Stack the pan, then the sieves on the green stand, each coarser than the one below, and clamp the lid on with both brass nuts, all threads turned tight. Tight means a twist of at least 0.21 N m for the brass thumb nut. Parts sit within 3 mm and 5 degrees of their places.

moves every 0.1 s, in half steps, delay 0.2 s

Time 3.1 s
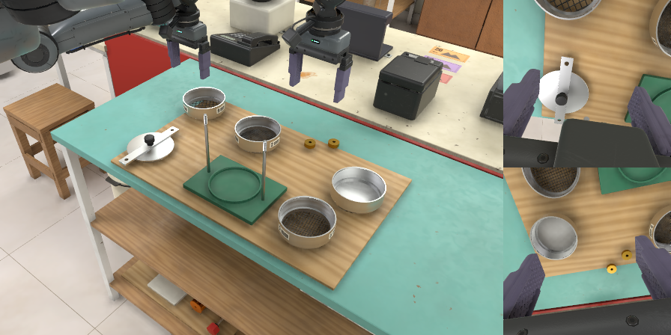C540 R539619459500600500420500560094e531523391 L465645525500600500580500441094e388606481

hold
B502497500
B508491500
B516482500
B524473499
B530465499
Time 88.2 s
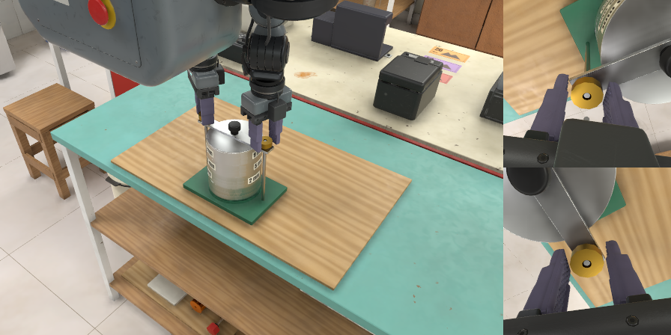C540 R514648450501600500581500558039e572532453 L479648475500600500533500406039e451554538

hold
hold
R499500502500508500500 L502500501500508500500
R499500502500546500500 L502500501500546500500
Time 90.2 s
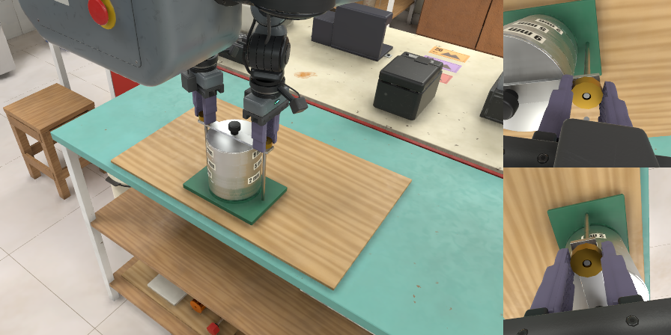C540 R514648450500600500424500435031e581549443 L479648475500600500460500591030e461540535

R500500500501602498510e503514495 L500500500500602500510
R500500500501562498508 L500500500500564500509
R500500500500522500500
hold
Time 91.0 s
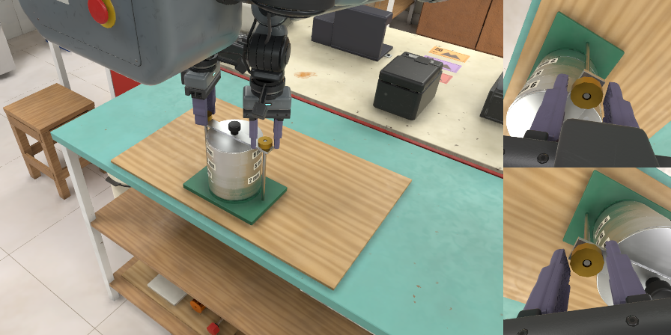C540 R514648450500600500400500499039e581552442 L479648475500600500528500596039e463536534

R501500498500412500500 L500500500500412500500
R501500498500394500500 L502500501500394500500
R500500500500390500500e493480512 L500500500500392500500
R499498502500390500500 L500500500500390500500e487518506
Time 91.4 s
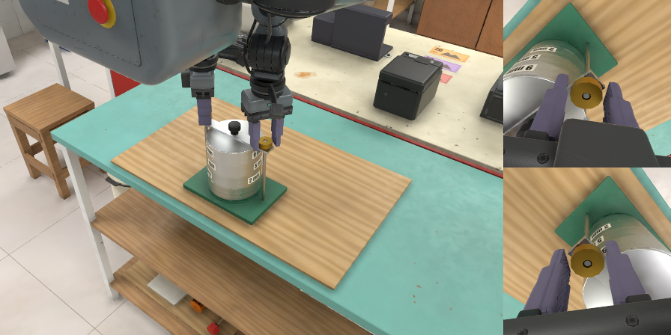C540 R514648450500600500415500447039e581550443 L479648475500600500473500596039e461539535

R500500500500390500500 L500500500500390500500
R500500500500390500500 L500500500500390500500
R500500500500390500500e490476513 L500500500500390500500e490516501
R500500500500390500500 L500502500502392501500
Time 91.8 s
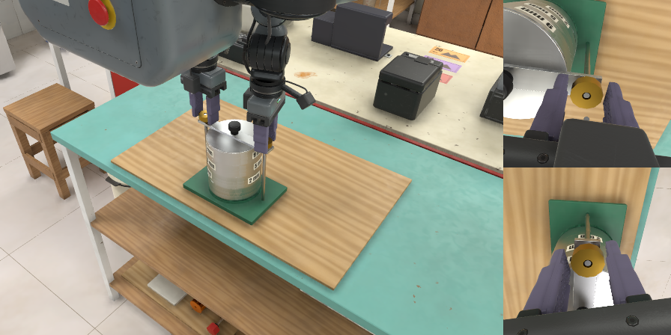C540 R514648450500600500482500402039e580546445 L480648475500600499411500545039e458544537

R500500500500390500500 L502500501502390501500
R500500500500392500500 L500500500500390500500
R500500500500390500500e489478512 L500500500500390500500e489516503
R500500500500390500500 L498500499500390500500
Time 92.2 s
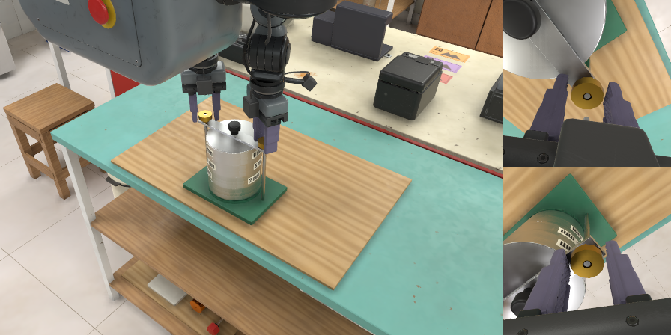C540 R514648450500600500561500421039e578542448 L480648475500600500407500464039e455548537

R500498500500390500500 L500500500500390500500
R500500500500390500500e489476512 L500500500500392500500e490516501
R500500500500392500500 L500500500500392500500
R502500501500392500500 L500500500500390500500
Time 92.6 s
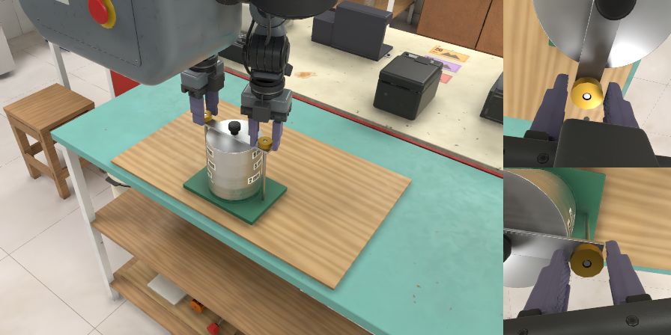C540 R514648450500600500600500492039e575537451 L479648475500600500463500407039e453551538

R500500500500398500500 L498500499500398500500e501502498
R500500500500436500500 L500500500500436500500
R500498500500478500500 L502500501500478500500
hold
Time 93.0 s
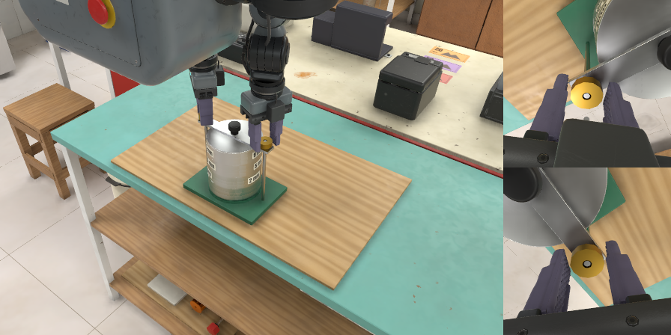C540 R514648450500600500582499557039e573533453 L479648475500600500531500405039e452553538

R500500500500500500461 L500500500500500500461
hold
hold
hold
hold
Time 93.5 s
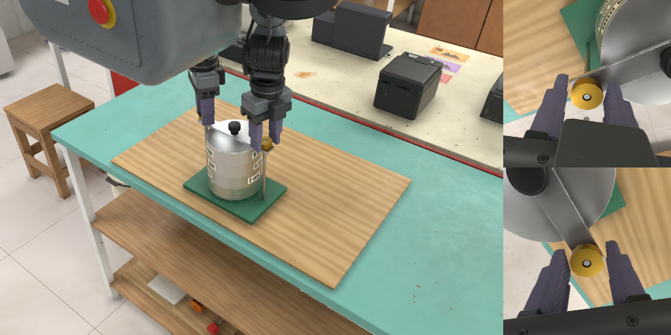C540 R514648450500600500581500558033e573533453 L479648475500600500533500405039e452553538

hold
L500500500
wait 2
R500500500500546500500 L500500500500546500500e507488500
R500500500500592500500 L500500500500592500500
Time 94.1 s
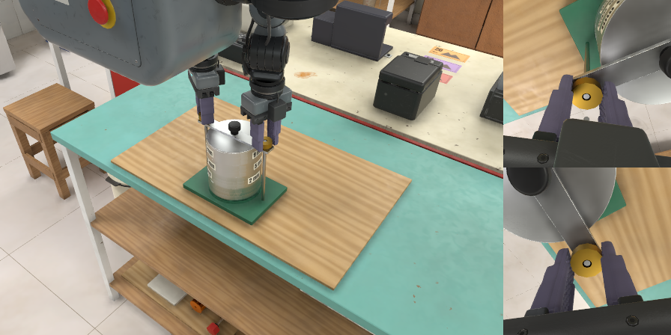C540 R514648450500600500581500558030e573533453 L479648475500600500533500405030e452553538

R500500500500608500500e510518490 L500500500500608500500
R500500500500610500500 L500500500500608500500
R500500500500610500500 L500500500500608500500e513480498
R500500500500610500500 L500500500500608500500
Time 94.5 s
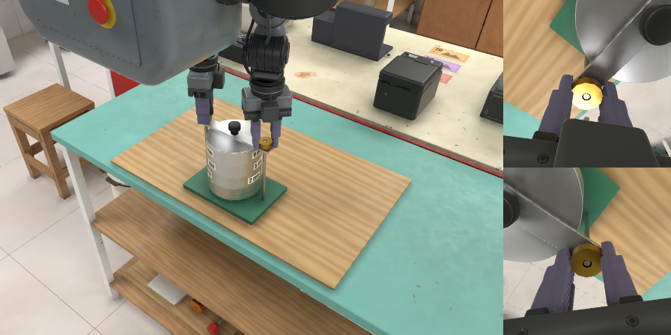C540 R514648450500600500600500497030e575537450 L479648475500600500469500405030e454549538

R500500500500610500500e513518489 L500500500500608500500
R500500500500610500500 L500500500500608500500
R500500500500610500500 L500500500500608500500e514480496
R500500500500610500500 L500500500500610500500
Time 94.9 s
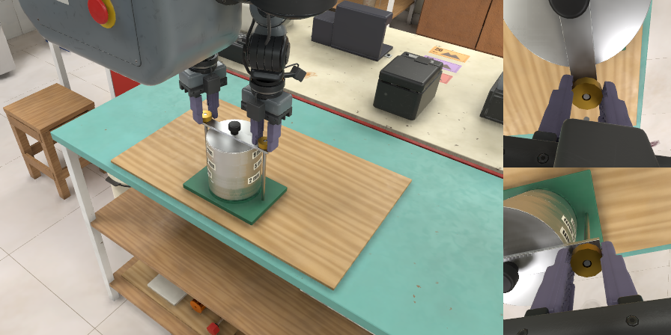C540 R514648450500600500565500424030e578542448 L479648475500600500409500458030e457546537

R500500500500610500500e509518489 L502500501500610500500
R500500500500610500500 L502500501500608500500
R500500500501610498500 L502500501500608500500e516478493
R500500500501610498500 L502500501500608500500
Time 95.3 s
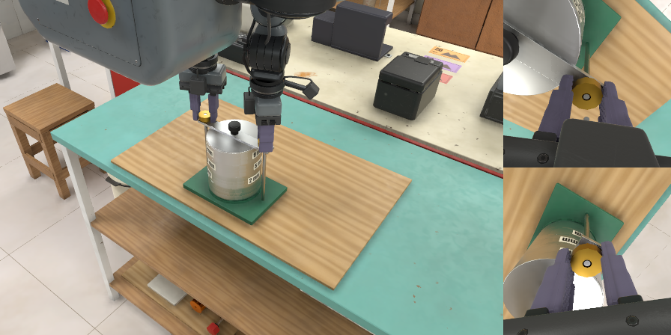C540 R514648450500600500487500401030e580546445 L479648475500600500408500539030e460541536

R500500500500610500500e505516491 L502500501500608500500
R500500500500610500500 L502500501500610500500e518476492
R500500500500610500500 L502500501500610500500
R500500500500604500500 L502500501500602500500e508490498
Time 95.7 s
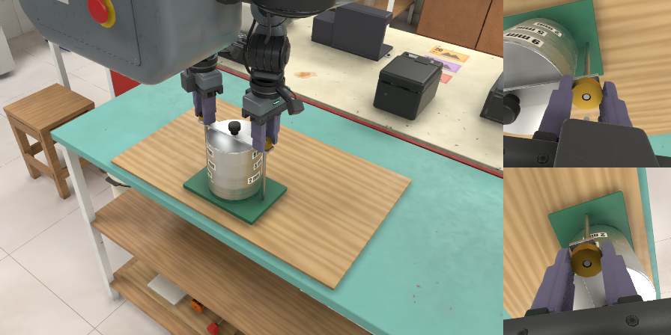C540 R514648450500600500418500442030e581550443 L479648475500600500464500593030e463537534

R500500500500566500500 L500500500500566500500
R500500500500528500500
L500500500500508500500
hold
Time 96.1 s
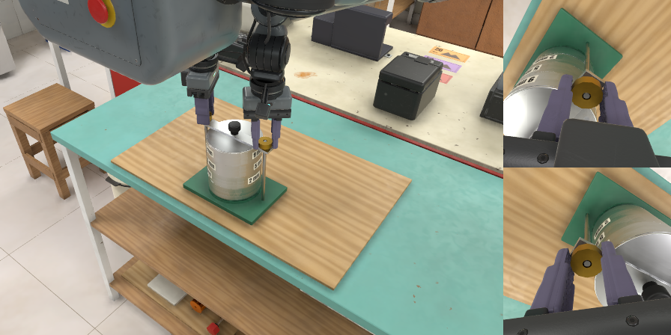C540 R514648450500600500400500496031e581553442 L479648475500600500521500598031e464535534

hold
R502500501500502500519 L500500500500504500519
hold
L500500500500502500500
hold
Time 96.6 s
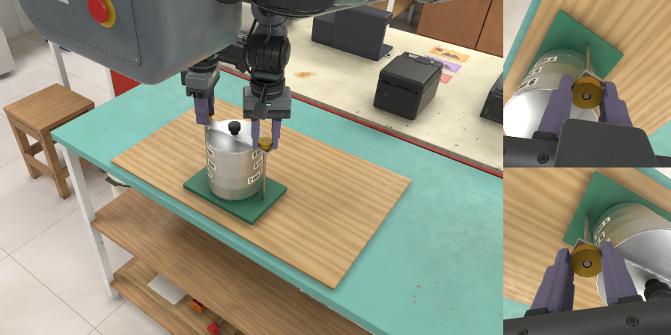C540 R514648450500600500400500498031e581553441 L479648475500600500522500598031e464535534

hold
hold
R498498499 L500498500
R498488499 L500486500
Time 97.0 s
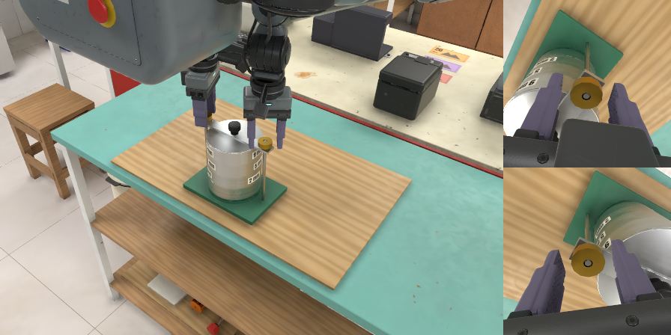C540 R514648450500600500400500499050e582552441 L479648475500600500523500597050e464535534

R502472501e499458513 L498470503
R516450496e509430505 L489450515
R537438489e530428476 L478438534
R567454476 L461454559e399470543
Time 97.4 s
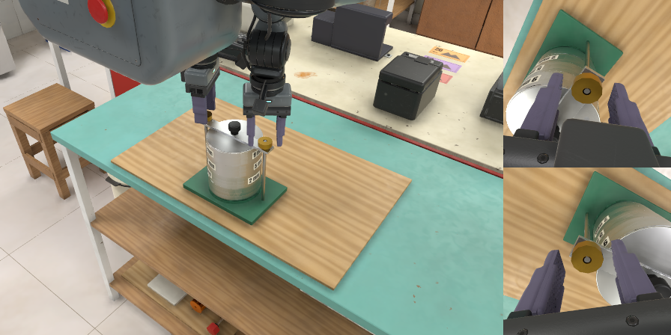C540 R514644450500600500400500499050e582544443 L479644476500600500523500597050e462529535

R590480469500500500500 L448480578e349516558
R593494466 L443494583e329542549
R587496469 L447498576e346530526
R564498477 L458500557e398512508
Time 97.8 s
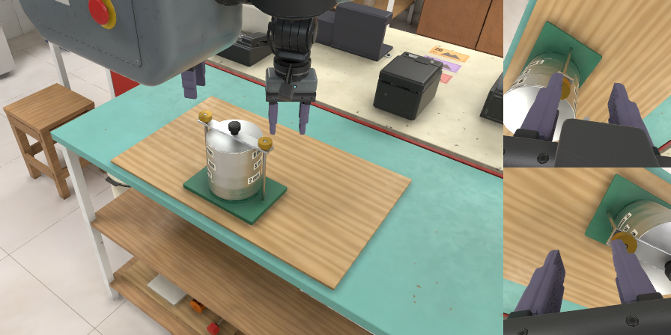C540 R530636445500600500400500499050e596536422 L470635490500600500523500597050e433529545

R538498487e518504446 L476500534
R519500495e508512470 L490500517
hold
hold
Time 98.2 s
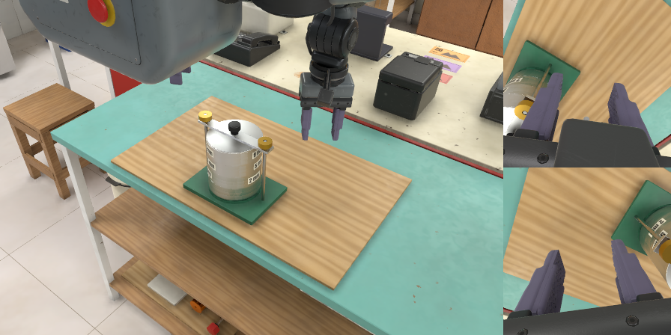C540 R542635440500600500400500499050e601536408 L463635500500600500523500597050e417531546

hold
hold
hold
hold
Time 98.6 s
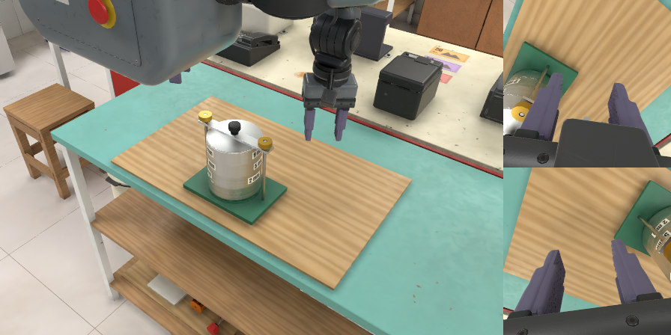C540 R542635440500600500400500499050e601536408 L463635501500600500523500597050e417531546

hold
hold
hold
hold
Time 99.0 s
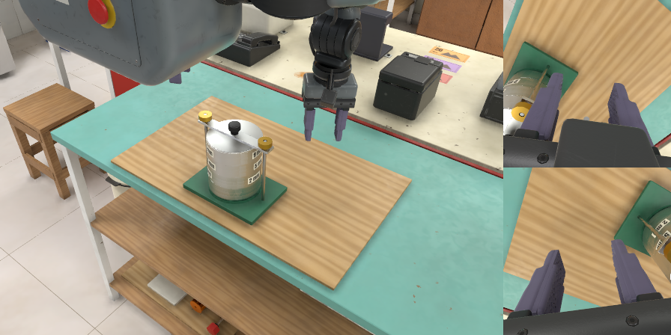C540 R542635440500600500400500499050e601536408 L463635501500600500523500597050e417531546

hold
hold
hold
hold
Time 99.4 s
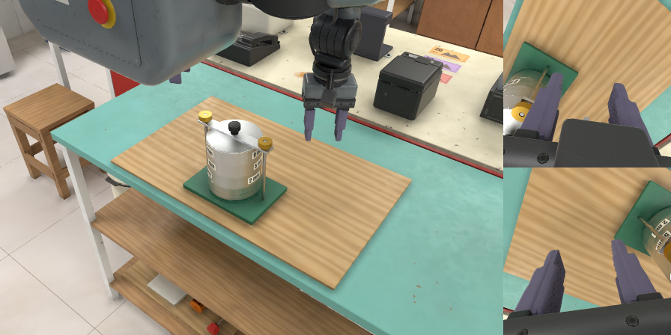C540 R542635440500600500400500499050e601536408 L463635501500600500523500597050e417531546

done
